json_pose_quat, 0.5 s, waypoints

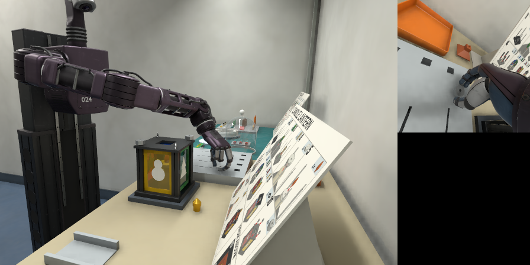R 551 147 19, 0 0 -100, 98 -18 0, 30, tips 13 18 104, 20 60 105, 5 61 105, -8 34 55, -18 33 50. Base. Camera 900 -563 287, -51 84 -20, 85 52 2
{"arm": {"position": [0.551, 0.147, 0.019], "rotation": [0.002, -0.769, -0.640, 0.000], "gripper": 0.030, "thumb": [0.013, 0.018, 0.104], "index": [0.020, 0.060, 0.105], "middle": [0.005, 0.061, 0.105], "ring": [-0.008, 0.034, 0.055], "little": [-0.018, 0.033, 0.050]}, "base": [0.000, 0.000, 0.000]}

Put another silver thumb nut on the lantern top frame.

{"arm": {"position": [0.551, 0.146, 0.015], "rotation": [0.003, -0.769, -0.640, -0.001], "gripper": 0.022, "thumb": [0.013, 0.022, 0.104], "index": [0.020, 0.055, 0.105], "middle": [0.005, 0.056, 0.105]}}
